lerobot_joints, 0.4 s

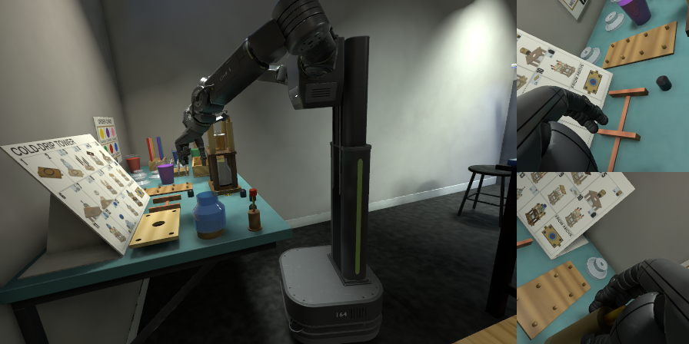R joints 109 33 -119 99 75 -39 47, 579 -74 1003, 0 0 -100, 87 50 0, 17, tips 13 24 104, 20 54 105, 5 55 105, -9 36 47, -18 35 43. L joints 101 71 -126 108 77 -28 13, 503 299 905, 0 0 -100, -87 50 0, 65, tips 13 0 105, 20 -78 105, 5 -78 105, -8 -34 55, -18 -33 50. Torso joints 743. Base. Camera 315 1023 1032, -1 -97 -24, -100 3 -7
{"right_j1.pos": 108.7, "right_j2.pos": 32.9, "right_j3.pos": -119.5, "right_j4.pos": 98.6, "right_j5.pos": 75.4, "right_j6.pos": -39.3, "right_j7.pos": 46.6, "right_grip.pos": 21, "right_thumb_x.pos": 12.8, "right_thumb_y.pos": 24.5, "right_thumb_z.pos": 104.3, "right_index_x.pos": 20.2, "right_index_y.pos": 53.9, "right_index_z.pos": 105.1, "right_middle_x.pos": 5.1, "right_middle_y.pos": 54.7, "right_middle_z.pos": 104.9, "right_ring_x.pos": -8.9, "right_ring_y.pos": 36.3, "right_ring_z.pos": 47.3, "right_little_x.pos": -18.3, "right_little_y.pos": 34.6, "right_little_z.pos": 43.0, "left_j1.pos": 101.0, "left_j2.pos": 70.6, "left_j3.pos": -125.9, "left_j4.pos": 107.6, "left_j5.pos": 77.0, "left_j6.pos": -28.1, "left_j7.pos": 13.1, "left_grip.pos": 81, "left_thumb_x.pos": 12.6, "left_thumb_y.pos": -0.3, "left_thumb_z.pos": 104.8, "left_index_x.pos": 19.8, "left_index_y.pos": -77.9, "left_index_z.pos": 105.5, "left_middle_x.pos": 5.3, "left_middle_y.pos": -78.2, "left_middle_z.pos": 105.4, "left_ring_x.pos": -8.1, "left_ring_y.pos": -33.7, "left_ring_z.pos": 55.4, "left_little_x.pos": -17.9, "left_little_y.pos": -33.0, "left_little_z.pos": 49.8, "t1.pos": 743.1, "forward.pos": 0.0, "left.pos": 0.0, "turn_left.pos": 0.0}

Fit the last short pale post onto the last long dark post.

{"right_j1.pos": 110.8, "right_j2.pos": 32.6, "right_j3.pos": -118.3, "right_j4.pos": 100.6, "right_j5.pos": 76.3, "right_j6.pos": -41.7, "right_j7.pos": 48.0, "right_grip.pos": 3, "right_thumb_x.pos": 13.5, "right_thumb_y.pos": 38.5, "right_thumb_z.pos": 100.4, "right_index_x.pos": 19.1, "right_index_y.pos": 47.7, "right_index_z.pos": 103.5, "right_middle_x.pos": 4.9, "right_middle_y.pos": 48.4, "right_middle_z.pos": 102.5, "right_ring_x.pos": -9.1, "right_ring_y.pos": 36.5, "right_ring_z.pos": 47.2, "right_little_x.pos": -18.0, "right_little_y.pos": 34.6, "right_little_z.pos": 43.0, "left_j1.pos": 101.0, "left_j2.pos": 70.7, "left_j3.pos": -125.9, "left_j4.pos": 107.6, "left_j5.pos": 77.0, "left_j6.pos": -28.0, "left_j7.pos": 13.1, "left_grip.pos": 81, "left_thumb_x.pos": 12.6, "left_thumb_y.pos": -0.3, "left_thumb_z.pos": 104.8, "left_index_x.pos": 19.8, "left_index_y.pos": -78.1, "left_index_z.pos": 105.5, "left_middle_x.pos": 5.2, "left_middle_y.pos": -77.8, "left_middle_z.pos": 105.4, "left_ring_x.pos": -8.1, "left_ring_y.pos": -33.8, "left_ring_z.pos": 55.5, "left_little_x.pos": -17.4, "left_little_y.pos": -33.1, "left_little_z.pos": 49.1, "t1.pos": 743.2, "forward.pos": 0.0, "left.pos": -0.1, "turn_left.pos": 0.0}
